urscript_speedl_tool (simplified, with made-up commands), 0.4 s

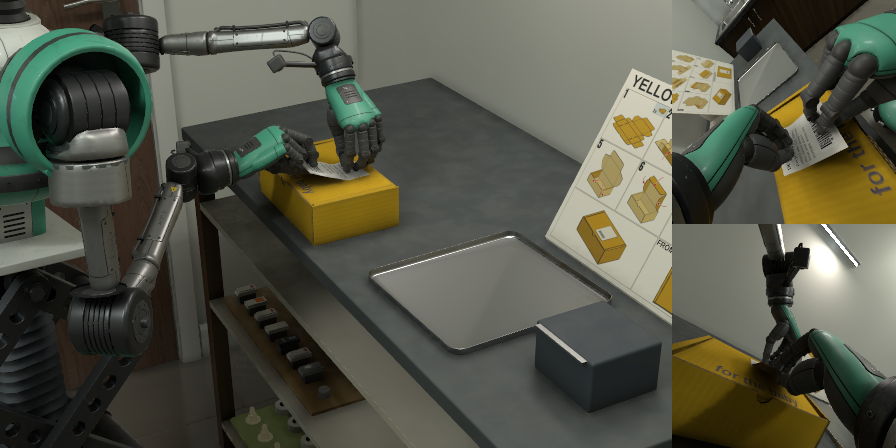R -76 756 1723, 74 57 35, 55 -82 18, 1, tips 15 37 124, 24 52 125, 6 54 124, -10 43 56, -22 42 51. L -7 772 1753, -2 100 4, -47 -5 88, 3, tips 15 -37 124, 21 -55 125, 4 -56 125, -12 -57 122, -27 -59 109. Base. Camera 1679, -2 45 89, 100 3 0

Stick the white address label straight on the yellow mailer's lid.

right: speedl(in_tool([-0.001, -0.019, -0.040, 0.00, 0.00, -0.01]), a=5)
right: rq_move(189)
right: set_thumb([0.002, -0.032, -0.001])
right: set_index([0.000, 0.028, 0.000])
right: set_middle([0.000, 0.022, 0.001])
right: set_ring([0.001, -0.004, 0.014])
right: set_little([0.001, -0.005, 0.012])
left: speedl(in_tool([0.000, 0.000, 0.000, 0.00, 0.00, 0.00]), a=5)
left: rq_move(236)
left: set_thumb([0.000, 0.000, 0.000])
left: set_index([0.000, -0.002, 0.001])
left: set_middle([0.000, 0.000, 0.000])
left: set_ring([0.000, 0.000, 0.000])
left: set_little([0.000, 0.000, 0.000])
set_base([0.000, 0.000, 0.000])
